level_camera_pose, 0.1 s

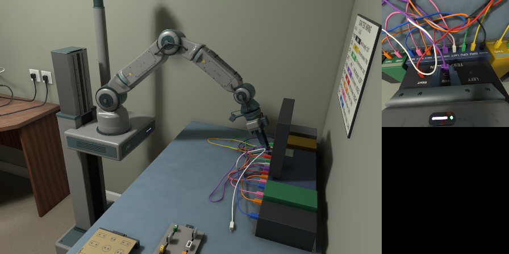R 313 561 1045, 43 88 -20, 38 2 92, 19. Base. Camera 710, 1 43 90, 100 -3 0
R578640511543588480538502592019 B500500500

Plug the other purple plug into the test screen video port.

R580640510543588480538502592000
